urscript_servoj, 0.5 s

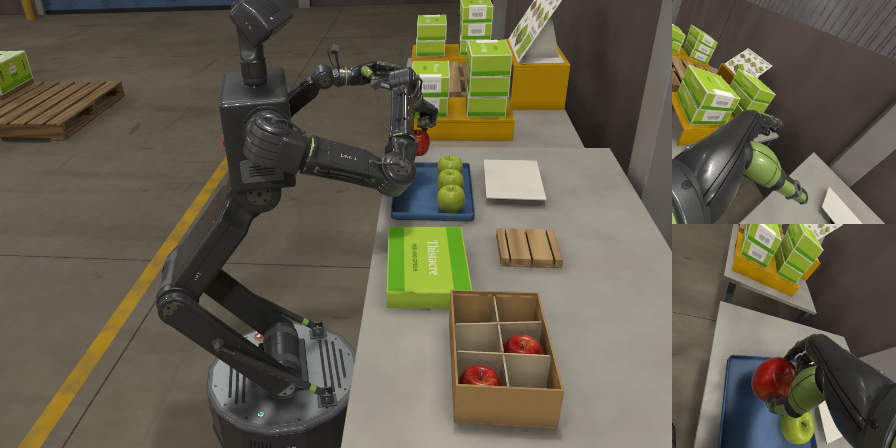R joints 67 2 -54 95 47 -91 26, 471 112 994, -1 0 -100, 70 71 0, 40, tips 15 9 124, 15 84 125, 6 44 67, -10 40 59, -21 40 53. L joints -17 43 40 131 49 -41 83, 449 401 1088, 79 -58 -22, -61 -77 -18, 96, tips 15 12 123, 21 -106 124, 4 -106 125, -13 -107 122, -28 -104 102. Torso joints 391. Base. Camera 77 -1564 1693, 7 86 -50, 99 -11 -5
servoj([1.1664, 0.0382, -0.9456, 1.6533, 0.8210, -1.5894, 0.4607]) # right
rq_move(149) # right
set_thumb([0.015, 0.009, 0.124]) # right
set_index([0.015, 0.084, 0.125]) # right
set_middle([0.006, 0.044, 0.067]) # right
set_ring([-0.010, 0.040, 0.059]) # right
set_little([-0.021, 0.040, 0.053]) # right
servoj([-0.3029, 0.7578, 0.6944, 2.2878, 0.8526, -0.7199, 1.4469]) # left
rq_move(0) # left
set_thumb([0.015, 0.012, 0.123]) # left
set_index([0.021, -0.106, 0.124]) # left
set_middle([0.004, -0.106, 0.125]) # left
set_ring([-0.013, -0.107, 0.122]) # left
set_little([-0.028, -0.104, 0.102]) # left
set_torso([0.391])
set_base([0.000, 0.000, 0.0000])

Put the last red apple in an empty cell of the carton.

servoj([1.2148, 0.3817, -0.9046, 1.9008, 1.0527, -1.5987, 0.4949]) # right
rq_move(188) # right
set_thumb([0.015, 0.028, 0.122]) # right
set_index([0.016, 0.066, 0.123]) # right
set_middle([0.006, 0.045, 0.063]) # right
set_ring([-0.010, 0.041, 0.057]) # right
set_little([-0.021, 0.041, 0.051]) # right
servoj([-0.3049, 0.7573, 0.6953, 2.2860, 0.8552, -0.7176, 1.4444]) # left
set_base([0.000, 0.000, -0.0001])
